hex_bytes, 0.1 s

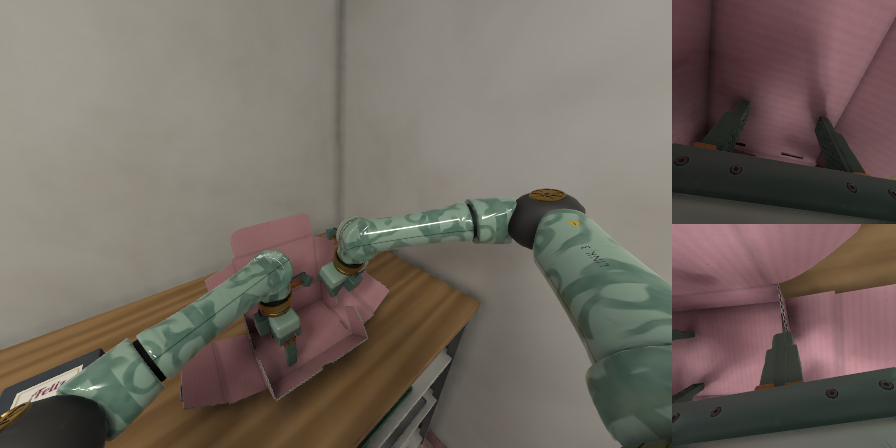R -7 412 443, -25 93 28, 74 0 67, 0. L -121 469 334, 0 100 0, 61 0 -79, 75. Base. Camera 484, 0 44 90, 100 0 0

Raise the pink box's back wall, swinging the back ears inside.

7F77FA7FC800800800FFF800800800800800800511800800800
